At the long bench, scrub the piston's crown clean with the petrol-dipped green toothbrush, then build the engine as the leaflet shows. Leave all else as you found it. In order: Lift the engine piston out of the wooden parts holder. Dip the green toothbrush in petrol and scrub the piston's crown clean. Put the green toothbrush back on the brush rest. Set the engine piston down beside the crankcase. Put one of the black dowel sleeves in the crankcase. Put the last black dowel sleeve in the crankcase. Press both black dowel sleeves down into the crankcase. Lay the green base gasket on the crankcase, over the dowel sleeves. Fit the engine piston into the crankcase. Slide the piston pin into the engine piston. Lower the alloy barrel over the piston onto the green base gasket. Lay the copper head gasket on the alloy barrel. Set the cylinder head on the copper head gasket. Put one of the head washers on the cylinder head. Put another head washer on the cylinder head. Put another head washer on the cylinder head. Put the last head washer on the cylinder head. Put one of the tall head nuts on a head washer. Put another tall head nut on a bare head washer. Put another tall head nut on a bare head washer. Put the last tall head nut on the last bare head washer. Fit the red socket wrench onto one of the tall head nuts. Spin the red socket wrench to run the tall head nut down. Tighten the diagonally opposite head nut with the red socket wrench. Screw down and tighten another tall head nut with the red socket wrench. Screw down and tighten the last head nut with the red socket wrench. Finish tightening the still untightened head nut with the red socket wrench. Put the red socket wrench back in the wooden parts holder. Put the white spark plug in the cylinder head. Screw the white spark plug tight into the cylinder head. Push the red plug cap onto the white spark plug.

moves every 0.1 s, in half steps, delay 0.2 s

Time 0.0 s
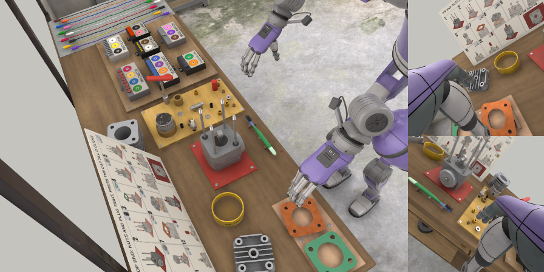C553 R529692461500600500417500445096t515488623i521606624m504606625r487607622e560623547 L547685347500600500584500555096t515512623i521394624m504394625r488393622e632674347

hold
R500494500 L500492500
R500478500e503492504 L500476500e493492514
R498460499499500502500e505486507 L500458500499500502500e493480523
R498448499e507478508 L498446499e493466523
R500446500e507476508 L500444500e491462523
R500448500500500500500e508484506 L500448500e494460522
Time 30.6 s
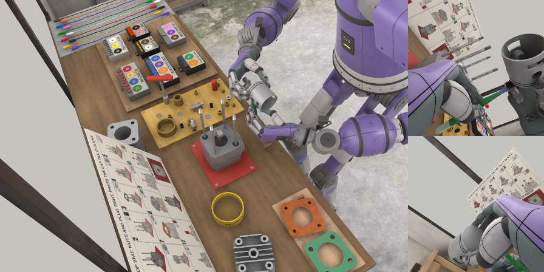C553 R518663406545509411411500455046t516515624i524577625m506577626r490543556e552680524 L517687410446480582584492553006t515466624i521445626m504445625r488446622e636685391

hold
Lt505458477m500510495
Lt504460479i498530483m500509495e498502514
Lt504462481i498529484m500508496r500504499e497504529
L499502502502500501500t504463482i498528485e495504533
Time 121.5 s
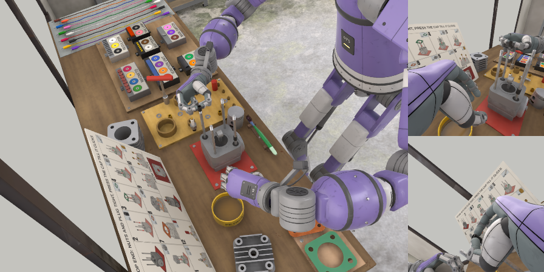C553 R480669396542503409410494458001t519534606i519555608m506545563r490543556e515668516 L507685355501578563597514481029t515475625i521431625m504432625r487431622e599665340

R500508500
R498508499
R498508499
R500510500
R500508500
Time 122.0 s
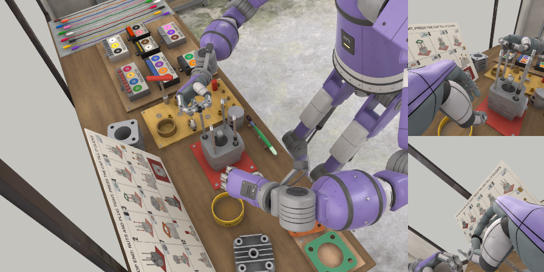C553 R480671396542503409410494458001t519534606i519555608m506545563r490543556e516669515 L507685355501578563597514481029t515475625i521431625m504432625r487431622e599665340

R500508500
hold
hold
hold
R500514500
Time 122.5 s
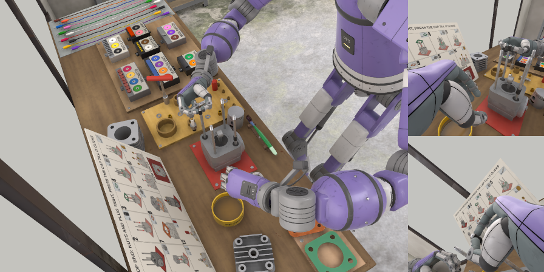C553 R480673396542503409410494458001t519534606i519555608m506545563r490543556e517670515 L507685355501578563597514481029t515475625i521431625m504432625r487431622e599665340

R500528500
R500538500
R500542500e519520486
R500546500e519520484
R498546499e523522481
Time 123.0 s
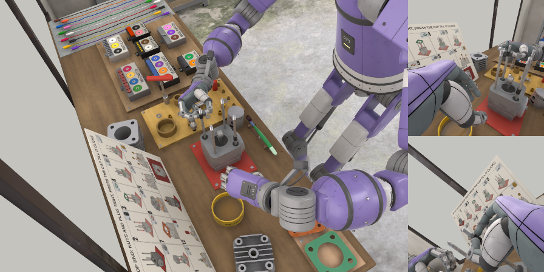C553 R480680396542503409410494458001t519535606i519555608m506545563r490543556e521675512 L507685355501578563597514481029t515475625i521431625m504432625r487431622e599665340

R500546500
R500544500
R500534500
R500528500
R498520499
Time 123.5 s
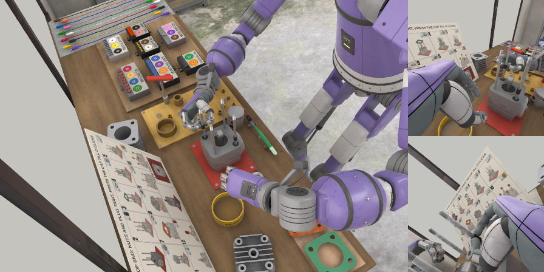C553 R481691396542503409410494458001t519534606i519555608m506545563r490543556e527680507 L507685355501578563597514481029t515475625i521431625m504432625r487431622e599665340

R500518500
hold
R500504500
hold
Rt499506497r500501500
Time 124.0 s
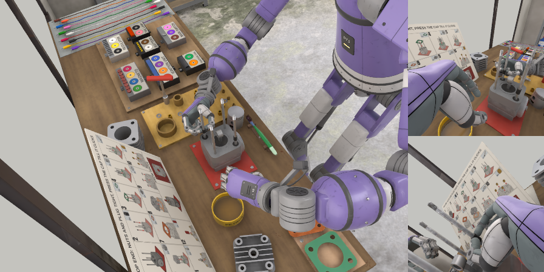C553 R480694396542503409410494458001t519534606i519555608m506545563r490543556e528681505 L507685355501578563597514481029t515475625i521431625m504432625r487431622e599665340

Rt499505498i500496498
Rt500502499i500499499r499500500
Rt500499500i500501500r500499500
Rt501498500
Rt500497500i500502500
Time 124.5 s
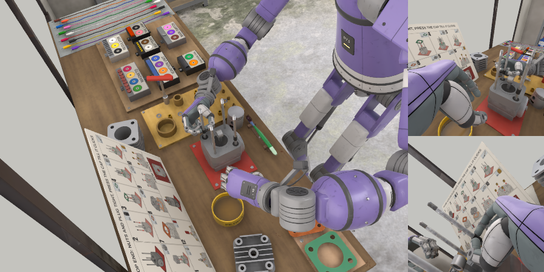C553 R480694396542503409410494458001t518534606i519556608m506545563r489543556e528681505 L507685355501578563597514481029t515475625i521431625m504432625r487431622e599665340

Rt500497500i500502500
Rt500495501i500507500m500499502r500500502
Rt499497500i499507500m500499505r500499505
Rt499499500m500500506r500499505
Rm500500506r500499506
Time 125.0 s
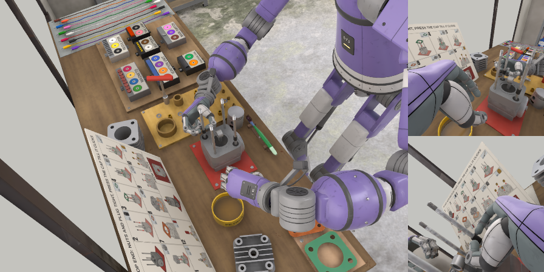C553 R480695396542503409410494458010t518528607i519562608m507545565r490542558e528681505 L507685355501578563597514481029t515475625i521431625m504432625r487431622e599665340

Rm500500506r500499505
Rm500499505r500499504
R499498502
R494490508r500500501
R491482516
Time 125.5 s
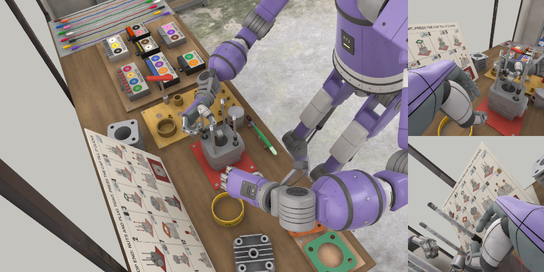C553 R480694396542503409410494458010t518529606i518565608m507544573r490540565e528681505 L507685355501578563597514481029t515475625i521431625m504432625r487431622e599665340

R488474523
R486470529
R487472525
R490478520
R494488510
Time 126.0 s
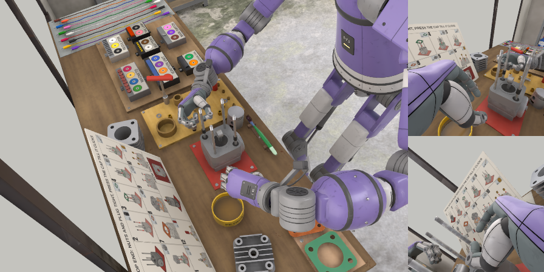C553 R477688402542504409410494458010t518529606i518565608m507544574r490540566e526678511 L507685355501578563597514481029t515475625i521431625m504432625r487431622e599665340

R499496502
hold
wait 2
Rt500498504i498504506
Rt500487514i497516515
Rt500472518i497531516
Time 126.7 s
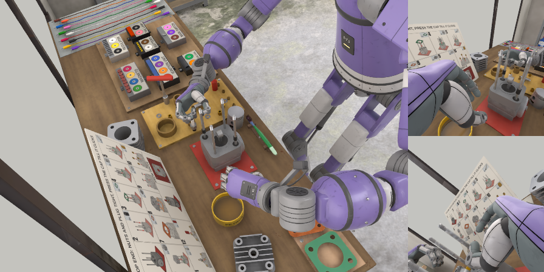C553 R477686403542503409410494458010t518529607i518565608m507544574r490540566e525677513 L507685355501578563597514481029t515475625i521431625m504432625r487431622e599665340

Rt499465512i500534508
Rt498472503i501522501
Rt498485498i501510498
hold
hold
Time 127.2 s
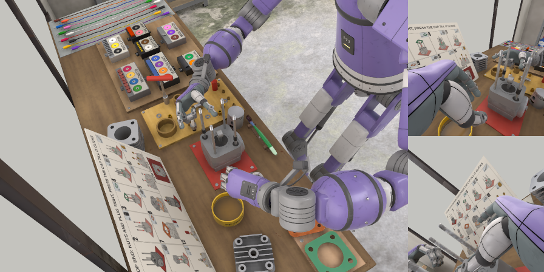C553 R477686403542503409410494458067t516491624i515604624m506544574r490540566e525677513 L507685355501578563597514481029t515475625i521431625m504432625r487431622e599665340

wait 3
Lt500503501i500496502m500503498r500501500
Lt499513502i498484503m501515488r501510495
Lt499526501i496472501m502521472r501523479
Lt500531498i495470497m502518460r502528458
Lt500524496i496480495m502509468r503517454
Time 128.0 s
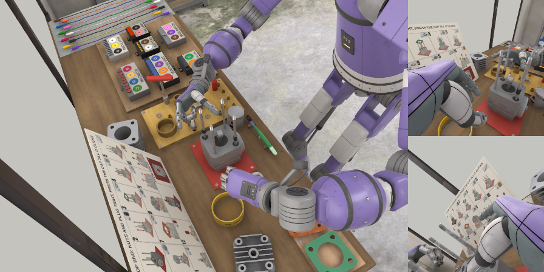C553 R477686403542503409410494458071t516488623i515606623m506544574r490540566e525677513 L507685355501578563597514481037t515483626i520421628m504442617r488437619e599665340

Lt501513497m501503482r501505468
Lm500502493r500501489
Lm500501494r500500495
Lm500500496
Lr500499498
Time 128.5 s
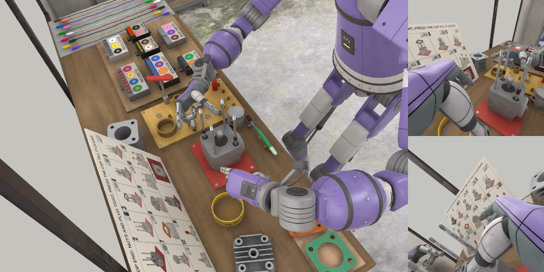C553 R477686403542503409410494458071t516488623i515606623m506544574r490540566e525677513 L507685355501578563597514481069t515512623i515399625m506457578r490461569e599665340

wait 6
Rt500503501i500490502 Lt500497501i500502500
Rt499508501i499485502 Lt500492501i500508500
Rt499511501i499483501 Lt500489501i500510500
Rt500512500i500487500 Lt500488500
Rt500511500i500488500 Lt499489500i500508499
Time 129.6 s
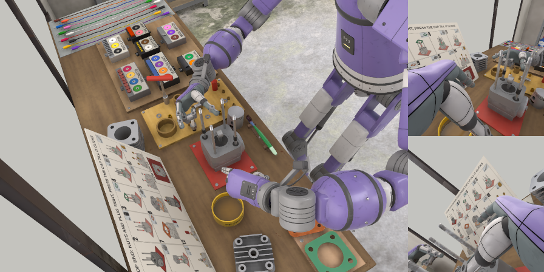C553 R477686403542503409410494458060t515493624i515594625m506544574r490540566e525677513 L507685355501578563597514481061t516507624i515406626m506457575r490460566e599665340

Rt500512500i500487500 Lt500488500i500511500
Rt500513500i500488500 Lt500487500i500512500
Rt500512500i500488500 Lt500488500i500512500
Rt500511500i500495500 Lt500490500i500512500
Rt500509500i500495500 Lt500491500i500511500
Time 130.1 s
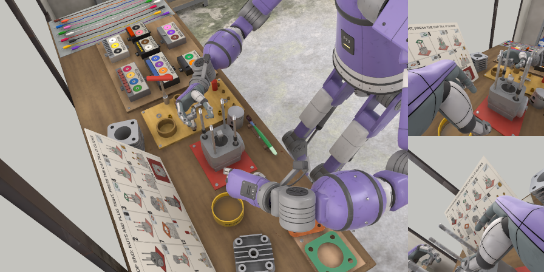C553 R477686403542503409410494458031t515512624i515574625m507544574r490540566e525677513 L507685355501578563597514481034t515488624i515421626m506457575r490460566e599665340

Rt500509500i500497500 Lt500491500i500505500
Rt500504499i501492499 Lt500501500i500503500
Rt502520494i504476492m500500498r500500498 Lt501487497i502516496m500500498r500500498
Rt500503500i499500500m500500501r500500501 Lt500498500i500501500m499500500r500500499
Rt501511498i501493498m500500499r500500499 Lt500497500
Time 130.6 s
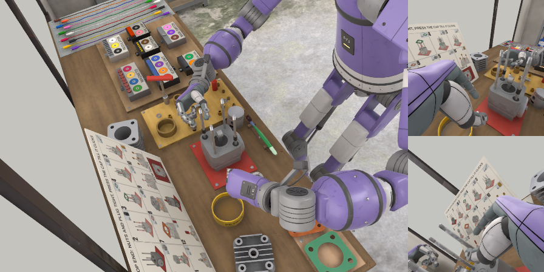C553 R477686403542503409410494458013t515525624i516564625m507544574r490540566e525677513 L507685355501578563597514481018t515478624i515433626m506457574r490460566e599665340

Rt499493503i498513504m500500501r500500501 Lm500500501r500500501
R501502503
R504506510500500504500
R508508516502498510500
R507504514504498521500
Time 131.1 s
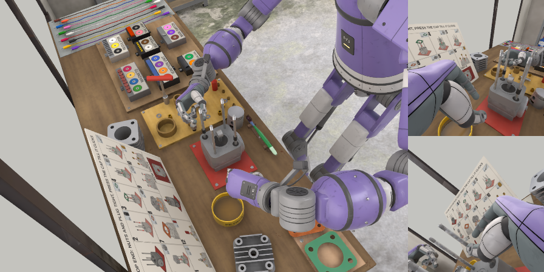C553 R477687404542504409410494458010t515529624i516564625m507544574r490540566e526677513 L507685355501578563597514481013t515473624i515434626m506457574r490460566e599665340

R503500508506496533500
R503500503506496537500
R503498503506496537500e497498501 L499500502499500502500
R503500503504496536500 L502502510497500507500
R503498503504494536500 L507504520496500516500
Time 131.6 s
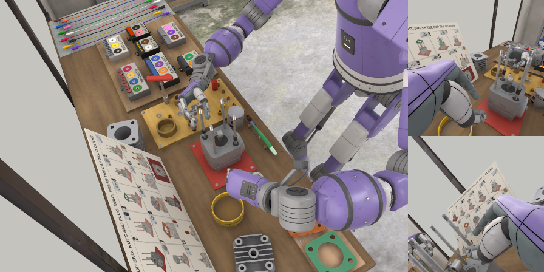C553 R478688406542518411415474455012t515527625i515566626m507544574r490540566e527677514 L507685355501578563597514481013t515473624i515434626m506457574r490460566e599665340

R503500503507496535500 L511506531493500523500
R503498503506496537500 L513506538490502528500
R505498504506496537500 L515506541490502535500
R506498502506496537500 L517508542490502535500
R506500502504496536500 L517508542491502533500
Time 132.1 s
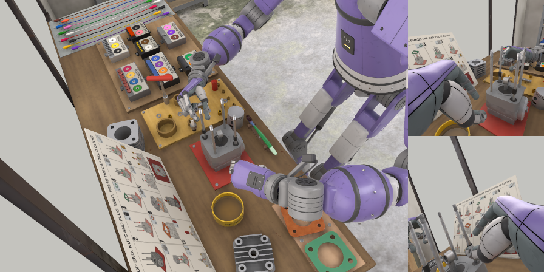C553 R479688407535537414431449449012t515527625i515566626m507544574r490540566e528678514 L509686362486581557593531479013t515473624i515434626m506457574r490460566e609671346

R503500503505496535500e497498503 L517508542489502532500
R503500503507494535500 L517508544488500534500
R506500502506494537500 L515510543490500535500
R506500502506496537500 L513510542491502533500
R506502502506496537500 L510512543490502535500
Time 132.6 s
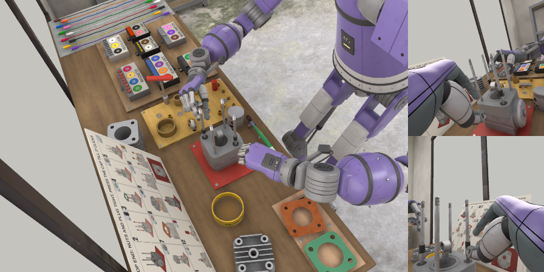C553 R480689408524552418454432443012t515527625i515566626m507544574r490540566e528677514 L513688373460578549578556473013t515473624i515434626m506457574r490460566e621678358

R505502504504496536500 L503512540489502532500
R506502502504496536500 L497512538490500530500
R504502500506496537500 L493510527492500525500
R505500498505496535500 L492508518495502517500
R503500497505496526500
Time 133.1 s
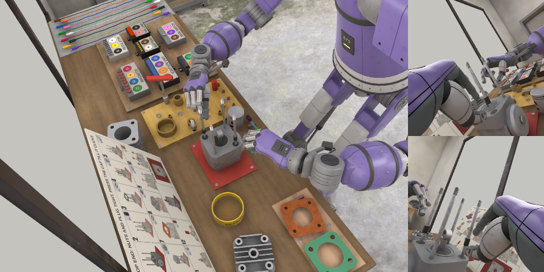C553 R480690409506562422482423438012t515527625i515566626m507544574r490540566e529678515 L513691383439567542558574467013t515473624i515434626m506457574r490460566e625684373

R501502498504498517500 L497502501499500502500
Re496494505
R500500500501500503500 L500500500
hold
hold
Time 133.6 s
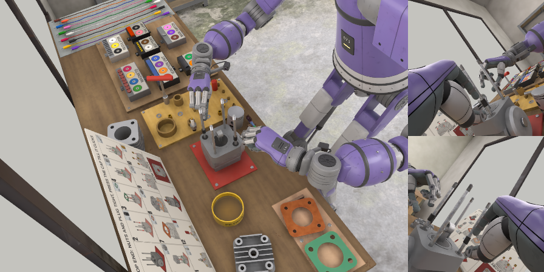C553 R481690409497564424497424436012t515527625i515566626m507544574r490540566e529677516 L512691385435564541554577465013t515473624i515434626m506457574r490460566e624685374

R500504489 L491504505
R500508478 L483510510
R500512478 L482514512
R501516483 L485516509
R502518490 L492518503
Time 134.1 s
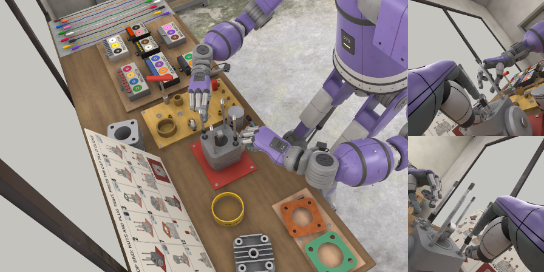C553 R481691406497565424497424436012t515527625i515566626m507544574r490540566e528678513 L510693386436564541554577465013t515473624i515434626m506457574r490460566e622686375

R500520494 L497518503
R499520497i499503500 L497520501
R497522497500500500500 L497524503i499498500
R497522497i499504501 L494528504
R497526497i499503501 L492532503i500502500
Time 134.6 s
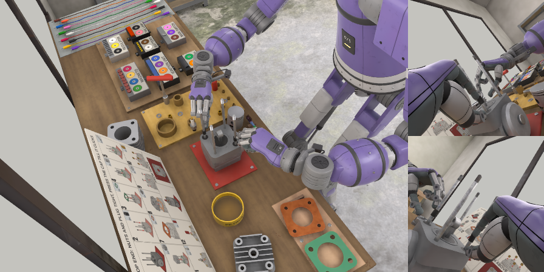C553 R481695404497564423497423436011t515527625i515565625m507544574r490540566e530680510 L509695387435563542553578465014t515473624i515432625m506457574r490460566e621686377

R496528494 L490534504i501504500
R495532491 L487536505i501507500
R494536489 L485540505i501510500
R495538487i500496500 L484542507i502512499
R493540486i501494500 L482542506i502514499
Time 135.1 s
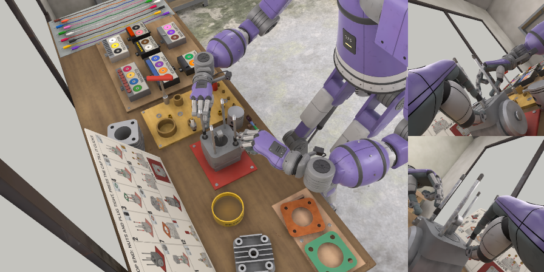C553 R481697406496562422498422438015t515527625i514572626m507544574r490540566e532681509 L510698386433561542551579466017t515473624i514426626m506457574r490460566e621687379

R493540486i501493500 L482540506i502515498
R493538486i501491500 L484536507i502516498
R495538485i501490500 L485530505i502516498
R495534485i501490499 Li503516498
Ri501490499 Li503517497
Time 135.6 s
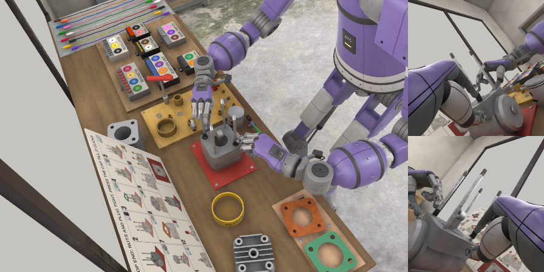C553 R481700406496562421498421439015t515527625i514571626m507544574r490540566e533682507 L510701387433561542551579466016t515473624i514429626m506457574r490460566e620687380

Ri501490498
R495526487i501489498 Li502518496
R494524489t500503500i501492499 L488524504
R495516496t500506499i501490498 L496512500i503519496
R497502503t501507498i502489497m500500499r500500499 L503498493
R497486512i502488497m500500498r500500498 L514480486i503520495
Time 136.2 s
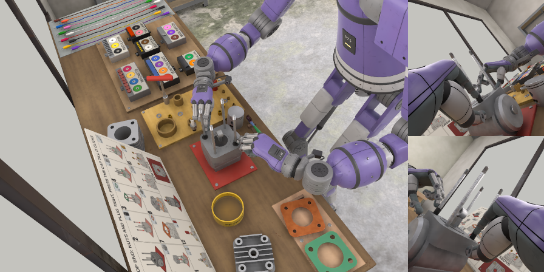C553 R481701406496562422498422438012t515530624i514570626m507544574r490540566e533682507 L510701387434562542552578466015t515473624i514430626m506457574r490460566e621687379

R499472523t500503499e489480537 L525466480498498495500i501510497
R504456528500500500500t500502499i500496499m500500498r500500498e492478540 L538464470498490488500i499491502
R509452525496500498500t499496502i499505502m499500502r500500502 L546478456497480481500i498486503
R516446519494500500500t500503500i500498500r500500502 L552492448497474477500i498488502
R522442515491500501500t502519493i503483493m500500499r500500499 L554502442495472474500i499494501
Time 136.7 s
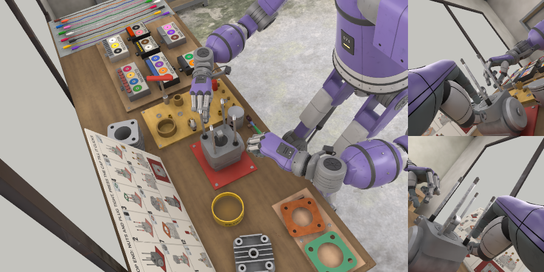C553 R482692411497563422497422437001t516535623i516559624m507544572r490540564e532678516 L517694379437569536562572469010t515473624i516440624m506457574r490460566e631683374

R521454513t500502500i500499500m500500501r500500501 L555506440495472474500
R514470508496500500500t499492502i498508503 L554508438495472474500
R506484502 L554512438495470474500
L551514439495470474500
Ri500501500 L551514439496470472500
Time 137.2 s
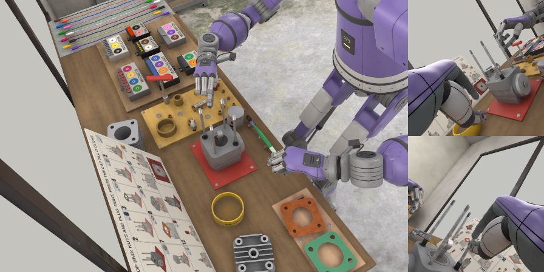C553 R486681413496559419497419441003t515534624i515561625m506544574r490540566e534676521 L533696362449584517583554486013t515473624i515434625m506457574r490460566e647672370

L554516438496470472500e525486513
L551516439495472474500e517494516
L551518439495472474500
L551516439495470474500
L552516437496470472500
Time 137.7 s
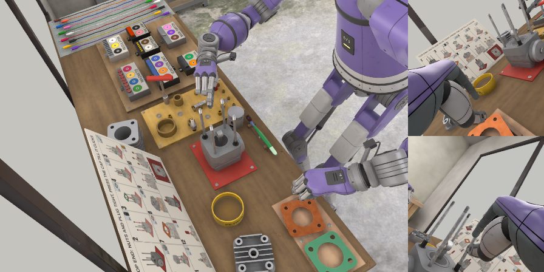C553 R486681413496559419497419441006t515532624i516562625m506544574r490540566e534677521 L547700345468595502594532508013t515473624i515434625m506457574r490460566e654668372

L550516436494470472500
L550518436494470472500
L549518438495472474500
L547516439495472474500
L538512451496478479500
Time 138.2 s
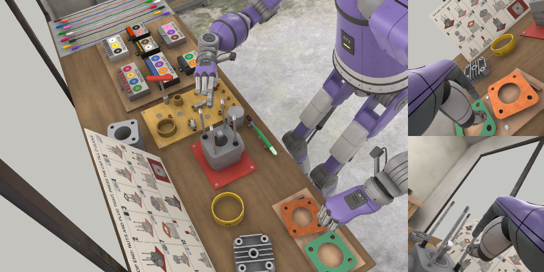C553 R486681413496559419497419441006t515532624i516562625m506544574r490540566e534677521 L562705327492599493593509534013t515473624i515434625m506457574r490460566e654668372

L527508466497484486500
L515506485499492493500
L504502495
hold
hold
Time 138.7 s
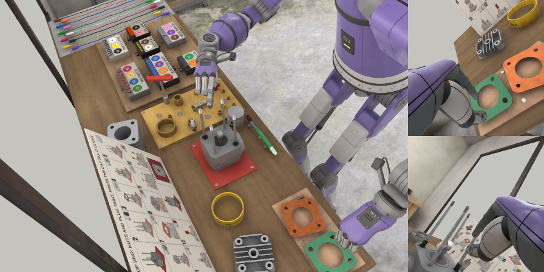C553 R486681413496559419497419441006t515532624i516562625m506544574r490540566e534677521 L569707319505599491589500546013t515473624i515434625m506457574r490460566e653668369

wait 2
Lt500501501i500498501
Lt500509502i499488502
Lt500522502i499474501
Lt500532499i500467498
Lt500530497i501473496
hold
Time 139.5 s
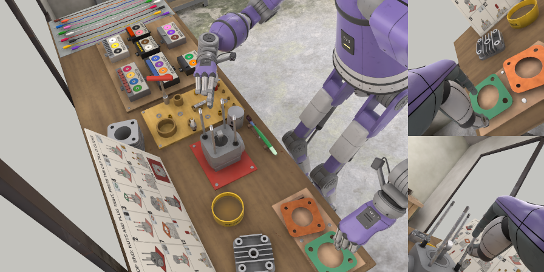C553 R486681413496559419497419441006t515532624i516562625m506544574r490540566e534677521 L569707319505599491589500545046t515494626i514409627m506457574r490460566e653668369

hold
hold
hold
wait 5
L510508496t500491502i500511502e501502509
L521518487t500485502i500517500
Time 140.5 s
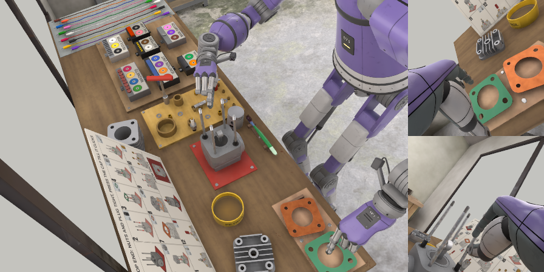C553 R486681413496559419497419441006t515532624i516562625m506544574r490540566e534677521 L569707319505599491589500545072t515512623i515394624m506457574r490460566e653668369

L532528481502500501500t500485500i500516496
L540532477t500489496i500512489
L531530483502500501500t500491490i501512484
L517524490t501489484i501511488
L509516495t501491486i501510494
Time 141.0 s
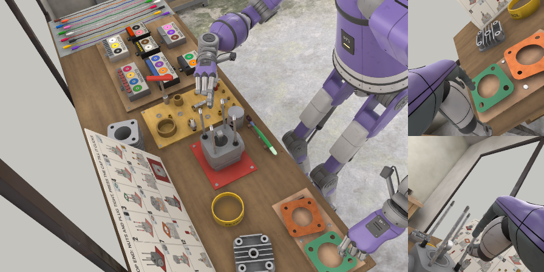C553 R486681413496559419497419441006t515532624i516562625m506544574r490540566e534676521 L576713315504600492589500545043t515494622i516417617m506457574r490460566e656666372

L503506499t501489491i501509498
Lt501490497i501506500
Lt500495499i500504499
Lt500492497i502511495m500500498r500500498
Lt500500499i500501500m500499500r500499500
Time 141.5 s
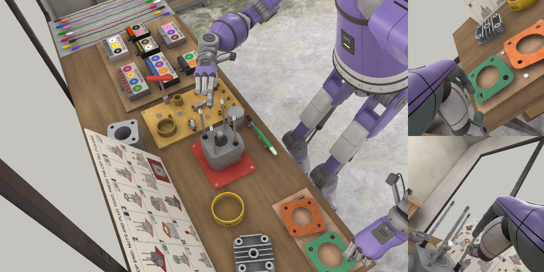C553 R486681413496559419497419441006t515532624i516562625m506544574r490540566e534676521 L577716315504600492589500545019t517478607i517431608m506457574r490460566e656666373

Lt500499500i499498501m500500501r500500501
Lm500500501r500500501
L490504504t500499501
L480512511
L472516515
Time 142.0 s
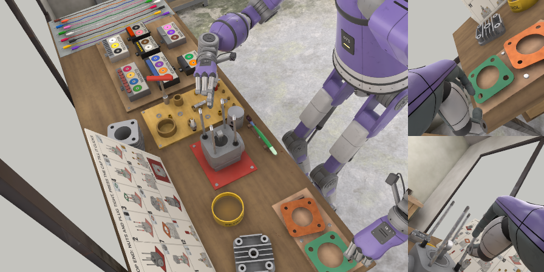C553 R486681413496559419497419441006t515532624i516562625m506544574r490540566e534676521 L577716315504600492589500545016t517475606i517433607m506456575r490460566e656666373

L469520517
L473524517
L479530513
L489528506
L495522502
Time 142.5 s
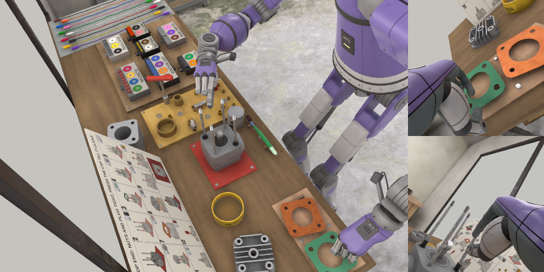C553 R486681413496559419497419441006t515532624i516562625m506544574r490540566e534676521 L570721319504600492589500545015t517474607i517432607m506456574r490460566e651671374

L499514502
hold
hold
hold
Lt501495500i501505501
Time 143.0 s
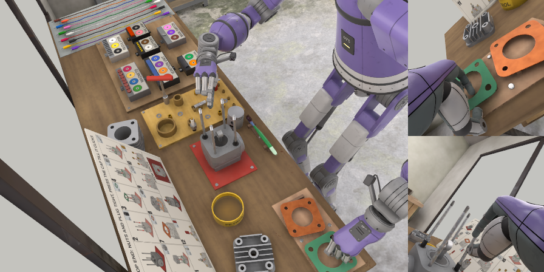C553 R486681413496559419497419441006t515532624i516562625m506544574r490540566e534676521 L569725319504600492589500545015t517474607i517432607m506456574r490460566e650672375

hold
Li501505500
Lt500498500i500506500
Li500506500
Lt500502499i500501499
Lt500500499i500501498m500500499r500500499
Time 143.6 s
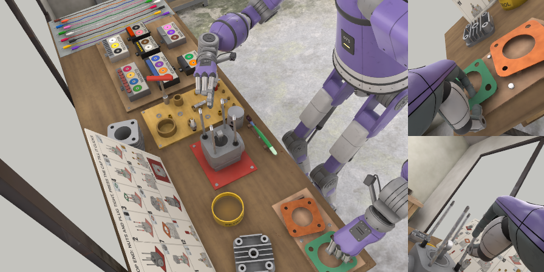C553 R486681413496559419497419441006t515532624i516562625m506544574r490540566e534676521 L569725319504600492589500545007t517470607i518440609m506457574r490460566e650672375

Lt500497498i500502497m500500497r500500497
hold
Lt500497499i500504499m500500497r500500497
Lm500500497r500500497
Lt500498499m500500497
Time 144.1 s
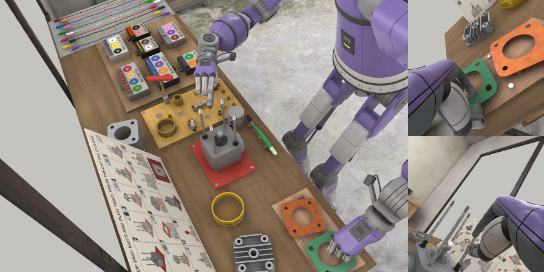C553 R486681413496559419497419441006t515532624i516562625m506544574r490540566e534676521 L569725319504600492589500545005t518468606i518440607m506456571r490460563e650672375

L500496500i501504499m500500497r500500497
L500488500m500500497
L500478500
L497472501t500498499i500504498m500499497r500499498
L487466505
